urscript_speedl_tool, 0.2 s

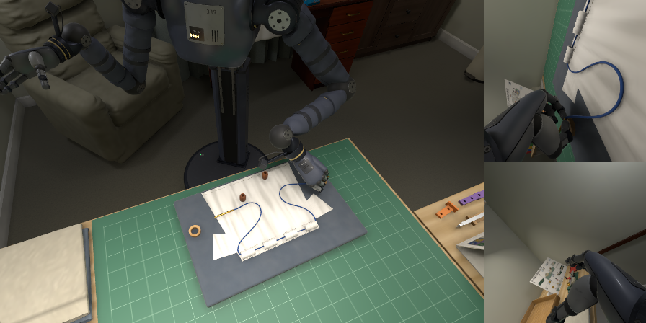R -540 416 554, 16 19 -97, -97 -12 -19, 96, tips 15 -12 123, 21 106 124, 4 106 125, -13 107 122, -28 104 102. L 252 779 517, 53 81 24, -41 0 91, 0, tips 18 -38 105, 19 -54 107, 6 -43 68, -10 -40 60, -21 -40 54. Base. Camera 817, 0 79 61, 100 0 0

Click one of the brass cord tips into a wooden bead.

speedl(in_tool([0.000, 0.000, 0.000, 0.00, 0.00, 0.00]), a=5) # right
rq_move(0) # right
set_thumb([0.000, 0.000, 0.000]) # right
set_index([0.000, 0.000, 0.000]) # right
set_middle([0.000, 0.000, 0.000]) # right
set_ring([0.000, 0.000, 0.000]) # right
set_little([0.000, 0.000, 0.000]) # right
speedl(in_tool([-0.029, 0.002, -0.038, 0.00, 0.00, 0.00]), a=5) # left
rq_move(255) # left
set_thumb([0.000, 0.000, 0.000]) # left
set_index([0.000, 0.000, 0.000]) # left
set_middle([0.000, 0.000, -0.012]) # left
set_ring([0.000, -0.002, -0.008]) # left
set_little([-0.001, -0.004, -0.005]) # left
set_base([0.000, 0.000, 0.00])
